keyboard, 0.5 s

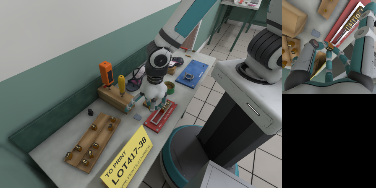R 62 478 404, 0 100 0, 56 0 -83, 17, tips 0 -17 147, 106 -34 135, 11 14 147, -9 12 147, -104 -34 136. Base. Camera 1379, 2 71 71, 100 -4 0

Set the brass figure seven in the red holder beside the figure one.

> d47 f41 w20 q2 x15
